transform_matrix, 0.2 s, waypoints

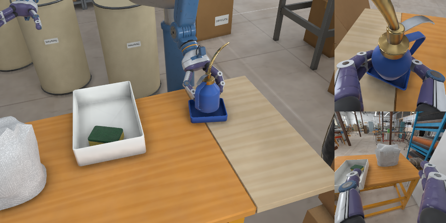R 630 -234 1125, 84 51 -18, 53 -84 9, 126, tips 0 -75 146, 12 74 147, -12 74 147. L 478 404 939, 51 63 -59, 78 -63 0, 68, tips 0 46 145, 12 -39 146, -12 -40 146. Camera 1258 711 1537, -67 -40 -63, -48 88 -5
right matrix: 0.106 0.530 0.842 0.630 0.171 -0.843 0.509 -0.234 0.980 0.090 -0.180 1.125; gripper: 0.126; thumb: 0.000 -0.075 0.146; index: 0.012 0.074 0.147; middle: -0.012 0.074 0.147
left matrix: 0.372 0.777 0.508 0.478 0.458 -0.630 0.627 0.404 0.807 0.000 -0.591 0.939; gripper: 0.068; thumb: 0.000 0.046 0.145; index: 0.012 -0.039 0.146; middle: -0.012 -0.040 0.146

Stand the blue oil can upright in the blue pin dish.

right matrix: 0.106 0.531 0.841 0.629 0.170 -0.843 0.511 -0.233 0.980 0.089 -0.180 1.124
left matrix: 0.371 0.777 0.509 0.479 0.458 -0.630 0.627 0.403 0.807 0.000 -0.590 0.926; gripper: 0.053; thumb: 0.000 0.007 0.135; index: 0.012 -0.009 0.139; middle: -0.012 -0.009 0.139
